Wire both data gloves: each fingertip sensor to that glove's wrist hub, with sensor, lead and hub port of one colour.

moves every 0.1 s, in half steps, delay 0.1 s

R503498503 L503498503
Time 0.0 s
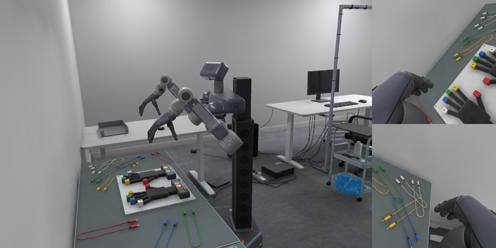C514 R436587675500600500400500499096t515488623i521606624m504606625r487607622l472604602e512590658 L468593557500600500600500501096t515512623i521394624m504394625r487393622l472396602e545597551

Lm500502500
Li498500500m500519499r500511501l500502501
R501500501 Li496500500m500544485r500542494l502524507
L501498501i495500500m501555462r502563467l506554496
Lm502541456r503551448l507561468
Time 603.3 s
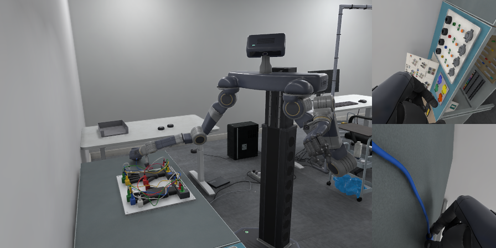C514 R406667681492561579400496493000t514536625i516556627m506544572r490540564l479539557e512619651 L614591470524577440593500537011t515472624i515434626m506457574r490460566l478461560e659616522

R513502499t503517494m500500497r500500497l501501498
R513488496497500497500i502479491m500500497r500500497l500500498
R515458489493498498500
R522434480489494499500t501511496i502486495m500500497r500501497l500500498
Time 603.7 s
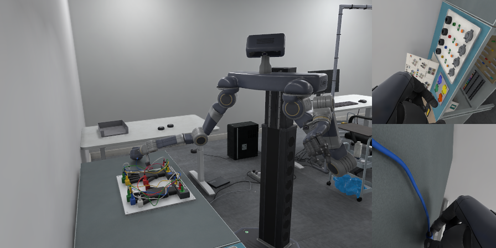C514 R407666681493562578400497493000t515537624i516558627m506544569r490540561l479540555e514620651 L614591470524577440593500537011t515472624i515434626m506457574r490460566l478461560e659616522

R530420471482490498500t500508497i501491497m500500497l500501498
R537414464478488496500t501510497i502490497m500500497r500501498l500501498
R541416458473486494500t501513496i502488496m500500497r500501498
R542422454469484493500t501515495i502486495m500501498l500501499e511504512
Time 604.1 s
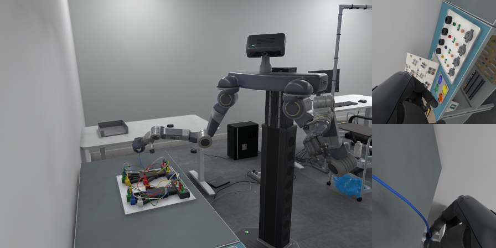C514 R414647673488573567401497485000t515536624i516557626m507544565r490541558l478541552e521624651 L614591471524577440593500537011t515472624i515434626m506457574r490460566l478461560e659616522

R544428450468484491500t501516495i502484495m500501498r500501499l500501499
R545436452469484490500t501517494i503483494r499501499
R545444452469484490500i503482493
R544450450468484488500t502517494r499501499
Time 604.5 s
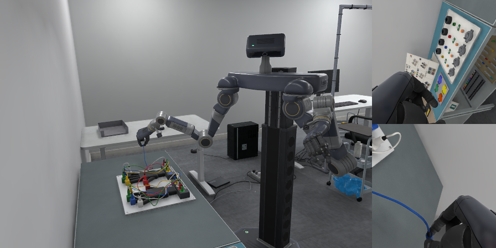C514 R423634663485586550403498474000t515537624i516558627m507545563r490542557l478542551e523625653 L614591471524577440593500537011t515472624i515434626m506457574r490460566l478461560e659616522

R544458450468484488500
R544464450470484487500
R544470450470484484500
R544474450470484484500
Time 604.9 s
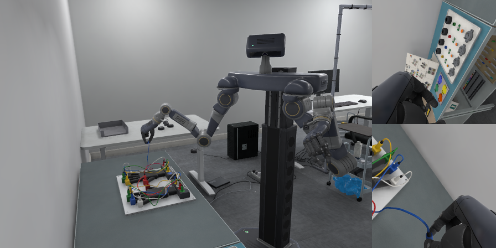C514 R433625649489596524408499461000t515536624i516557626m507545563r489543556l478542551e521624653 L614591471524577440593500537011t515472624i515434626m506457574r490460566l478461560e659616522

R543478449470484484500
R543484449470484484500
R544490450471484483500
R542496451473484481500t501514495i503485494e501500499
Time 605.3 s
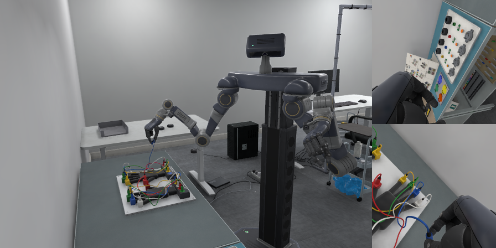C514 R443621637498600501413499450000t515536624i516557626m507545563r489543556l478542551e519623653 L614591470524577440593500537011t515472624i515434626m506457574r490460566l478461560e659616522

R541502450473484481500t501513496i503486495
R541508450473484479500t500508497i501491497
R540514451473484479500t501509497i501491497m500500501
R538518453474484480500r500500501
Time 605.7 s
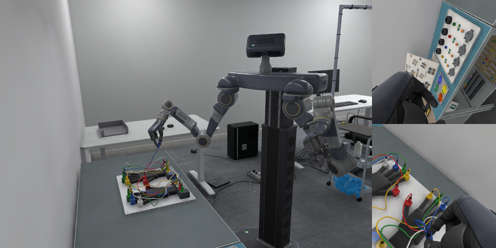C514 R453622624514597481420500440001t514536624i516557626m507545563r489543556l478542551e520624651 L614591471524577440593500537011t515472624i515434626m506457574r490460566l478461560e659616522

R540526451476484479500l501500501
R538534453476482479500
R537546454476484479500
R534556457477484477500
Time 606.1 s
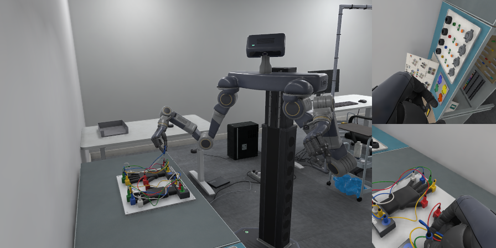C514 R462628613533589467429500430001t514536624i516558626m507545563r490542557l478542552e524627647 L614591470524577440593500537011t515472624i515434626m506457574r490460566l478461560e659616522

R527568465483486481500
R518572476488490487500
R509562489493496493500t501508498i501489497m500499501
R504546499t501509497
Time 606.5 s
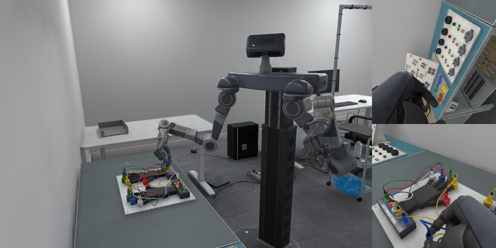C514 R467641606546580461435500424001t514536624i516558626m507545563r490542557l478542552e529629644 L614591470524577440593500537011t515472624i515434626m506457574r490460566l478461560e659616522

R501524501t501508498
hold
hold
hold
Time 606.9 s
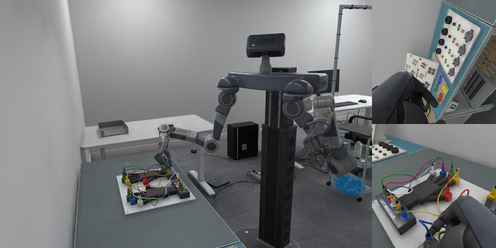C514 R467647605547579460435500424001t515535625i516557626m507544564r490542557l478542552e531630643 L614591470524577440593500537011t515472624i515434626m506457574r490460566l478461560e659616522

R500504503
R498508504497500500500
R497508503
R499504501499500499500
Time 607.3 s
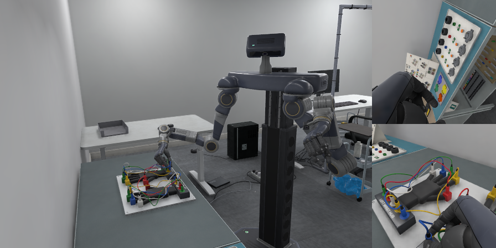C514 R467648606547578459435499424001t515535625i516557626m507544564r490542557l478542552e531630643 L614591470524577440593500537011t515472624i515434626m506457574r490460566l478461560e659616522

hold
R501500501
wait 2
R499504501t500513496i502487495
R499508501t501514496m500501499l500500499
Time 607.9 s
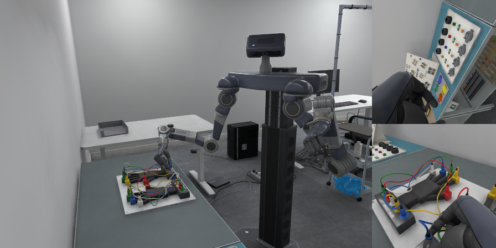C514 R467649606548578459435500424001t515535625i516557626m507544564r490542557l478542552e531630644 L614591470524577440593500537011t515472624i515434626m506457574r490460566l478461560e659616522

R500510500r500501499
R501512501t501515496i503486495
R501512501501500499500t501517494i503483493m500500499
R501512501t501519493i504481492
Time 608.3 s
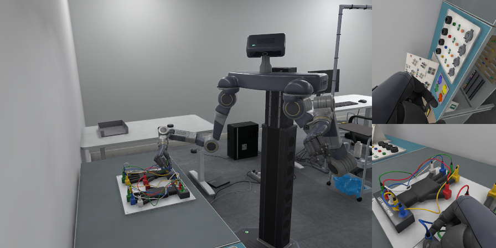C514 R467651606548578459435500424001t516535625i517556626m507545564r490543556l478542551e531630643 L614591470524577440593500537011t515472624i515434626m506457574r490460566l478461560e659616522

Rt500522492i503478491
Rt501524490i502476489
R501502499t500526489i497475488
R501498501499500501500i501473487
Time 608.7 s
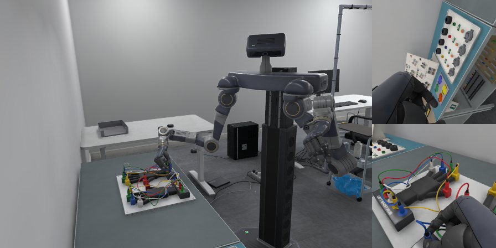C514 R467652606548578460435501424000t517536625i519556626m507545563r490543556l478542551e531630643 L614591470524577440593500537011t515472624i515434626m506457574r490460566l478461560e659616522

hold
hold
hold
R499506501t504534484i506465481
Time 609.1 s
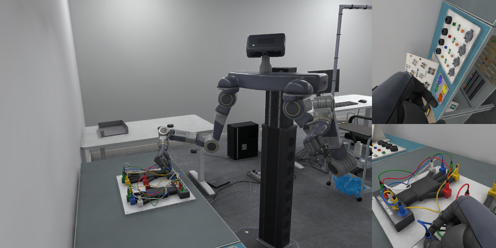C514 R467651606548578459435500424000t516536625i518556626m507545563r490543556l478542551e531630643 L614591470524577440593500537011t515472624i515434626m506457574r490460566l478461560e659616522

R499512501t504536482i506463479
R501516501501500499500t504536481
R501520501t504537481i508463478
R503522503
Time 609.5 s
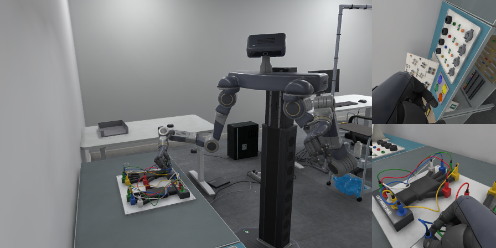C514 R466652605547578460435500424000t517537624i516556626m507545563r490543556l478542551e531630643 L614591470524577440593500537011t515472624i515434626m506457574r490460566l478461560e659616522

R504522502
R504522502
hold
R503516500
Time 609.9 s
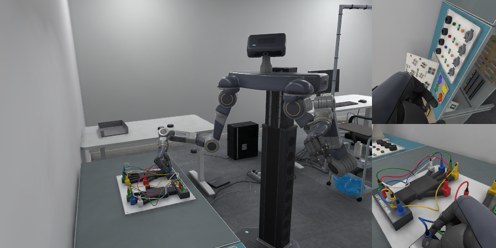C514 R466653606547578459435499424000t519537625i516556626m507545563r490543556l478542551e531630643 L614591470523577440593500537011t515472624i515434626m506457574r490460566l478461560e659616523

R503510500
R503504500
R504498502499498499500
hold
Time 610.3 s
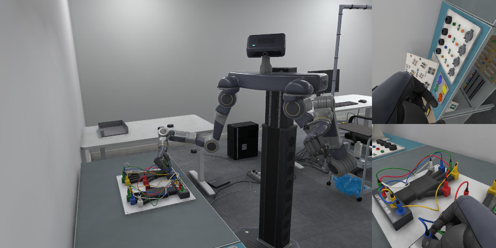C514 R466653606548578460435500424000t518536625i516556626m507545563r490543556l478542551e531630643 L614591470524577440593500537011t515472624i515434626m506457574r490460566l478461560e659616522

hold
hold
hold
R501502504501500499500
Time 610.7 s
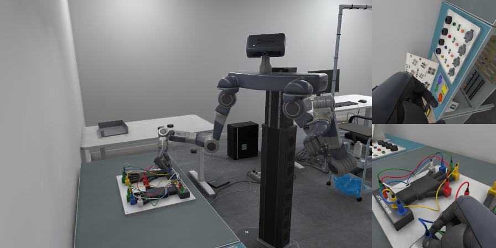C514 R466653606548578459435500424000t518537625i516556626m507545563r490543556l478542551e531630643 L614591470524577440593500537011t515472624i515434626m506457574r490460566l478461560e659616522

R501508504
R503514503
R503518503501500499500
R503520503
R504520502
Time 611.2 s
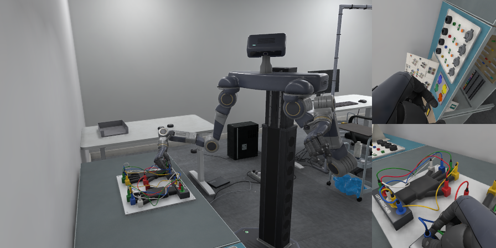C514 R466653606547578459435500424000t519537625i516556626m507545563r490543556l478542551e531630643 L614591470524577440593500537011t515472624i515434626m506457574r490460566l478461560e659616523

hold
R504514502
R504510502
R504502502499498499500
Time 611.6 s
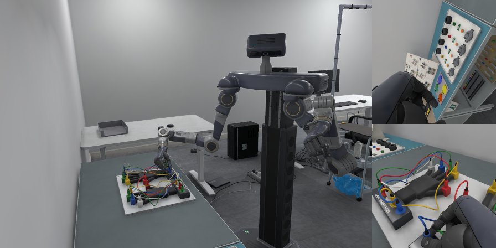C514 R466653606547578459435500424000t520537625i516555626m507545563r490543556l478542551e531630643 L614591470524577440593500537011t515472624i515434626m506457574r490460566l478461560e659616522

R504496502
R503496500500500500500
hold
Rt500531486i506469485r500500499
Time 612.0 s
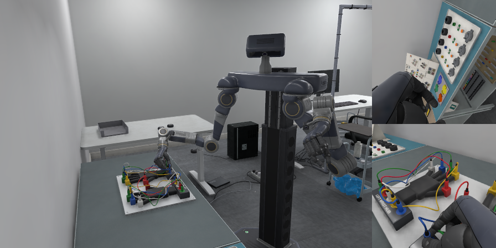C514 R466653606548578459435500424000t519536625i516555626m507545563r490543556l478542551e531630643 L614591470524577440593500537011t515472624i515434626m506457574r490460566l478461560e659616522

Rt499523491i504477490m500500499l500501499
Rt498518493i503481492
Rt498513495i502487494m500500502r500499501l500499501
R500500503t498504498i501498498m500499507r500497504l501498505
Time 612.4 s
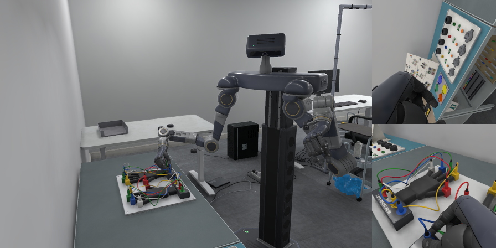C514 R466653606548578459435500424000t518536625i516556626m507545562r490543556l478543550e531630643 L614591470524577440593500537011t515472624i515434626m506457574r490460566l478461560e659616522

Rt497497499i499505499m500498511r500499506l501497507
R501496501501500501500t497496500i499506500r500499508l501499504
R504488499507500507500t496496500i499505500r500499506
R506480497509500513500t497497500m499500502l500500502
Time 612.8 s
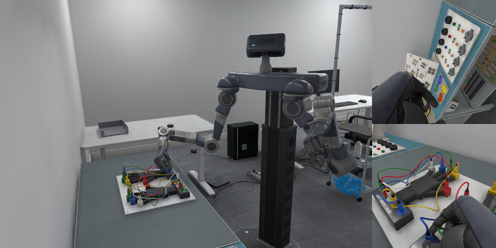C514 R467653606547578460435500424003t517533624i516560625m507543572r490541562l478540556e531630643 L614591470524577440593500537011t515472624i515434626m506457574r490460566l478461560e659616522

R507480496509500513500t499499500i500501500r500500502
R509484498509500510500t501500500
Ri500499500l501500501
R503500500l501500501
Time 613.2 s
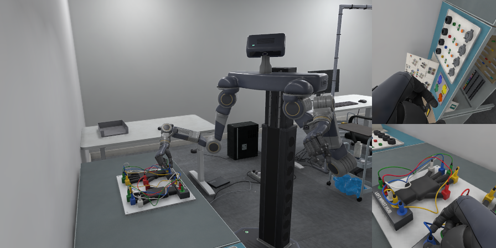C514 R468649605539586466435500424007t515531624i515563625m506543574r490540566l478540558e534631642 L614591470524577440593500537011t515472624i515434626m506457574r490460566l478461560e659616522

hold
hold
hold
R499498501
R497498503
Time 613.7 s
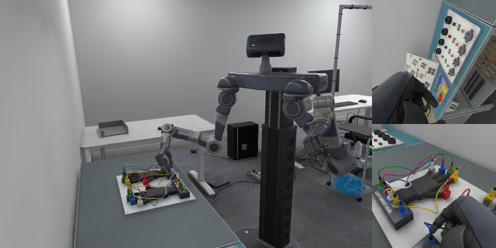C514 R468649605539585466435500424006t515531624i515562625m506543574r490540566l479540559e534631642 L614591470524577440593500537011t515472624i515434626m506457574r490460566l478461560e659616522

R497500503
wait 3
R503498500
hold
R503500500
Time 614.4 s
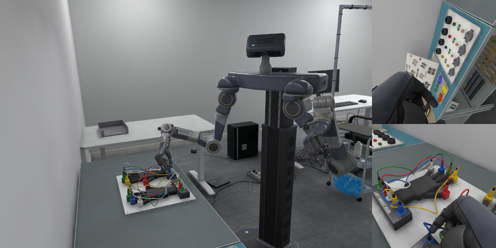C514 R467649605539585466435500424006t515531624i515562625m506543574r490540566l479540559e534631642 L614591470524577440593500537011t515472624i515434626m506457574r490460566l478461560e659616522

R503500500
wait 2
Rt500504500i500496500
R500500503t500505500i500495500
Rt500505500i501495500
R500498503501500501500t500505500i501494500
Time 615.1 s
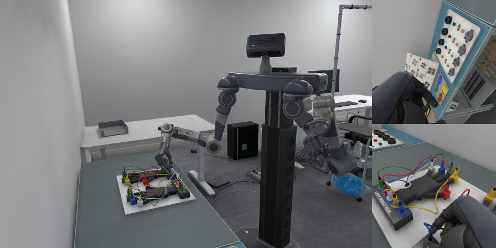C514 R467649605540585466435500424002t515534624i516559626m506543574r490540566l479540559e534631642 L614591470524577440593500537011t515472624i515434626m506457574r490460566l478461560e659616522

Rt500505500i501495500
R501500501t500501500i500498500
R501504501t501509497i502490496m500500499r500500499
R503508500t502521492i504478491m501500497r500500497l500500498
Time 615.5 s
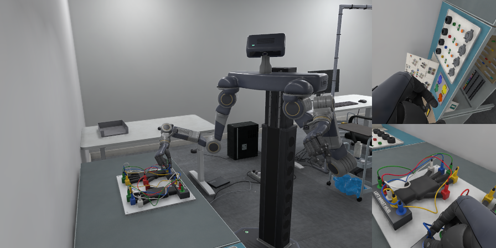C514 R467649605539586467435500424000t515537625i516556626m506543574r490540566l479540559e534631642 L614591470524577440593500537011t515472624i515434626m506457574r490460566l478461560e659616522

R504512502t503528487i505472486
R504518502501500499500m500500497r500500497l501500497
R504524502t502527488m500500497r500500497
R503526500m500500497r500500497l501501498
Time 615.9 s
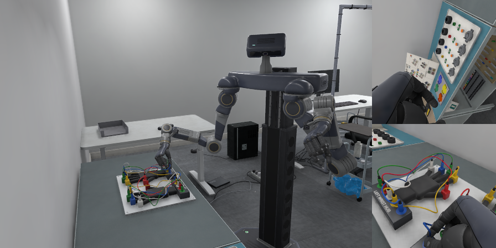C514 R467650605539586467435499424000t516538624i516554626m507543572r490540564l479540557e534631642 L614591470524577440593500537011t515472624i515434626m506457574r490460566l478461560e659616523

R504528502502500496500m500500497r500500497l500500498
hold
Rm500500497r500501497l500500498
hold
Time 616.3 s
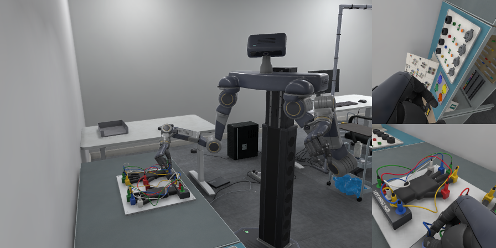C514 R467650605539586466435499424000t517538624i517554626m506543567r490540559l479540554e534631642 L614591470523577440593500537011t515472624i515434626m506457574r490460566l478461560e659616523

Rm500500497r500501497l500501498
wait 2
R506516500m500501499r499501499l500501499
R504506502501498499500
R503500500
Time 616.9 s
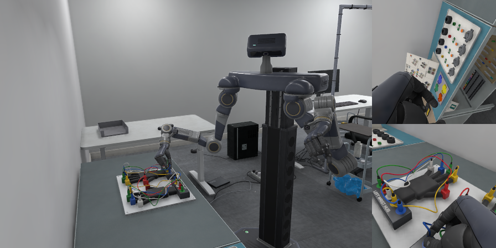C514 R467650605539586467435500424000t516538624i517554626m506544564r490541557l478541552e534631642 L614591470523577440593500537011t515472624i515434626m506457574r490460566l478461560e659616523

R504494502500500500500
hold
hold
hold
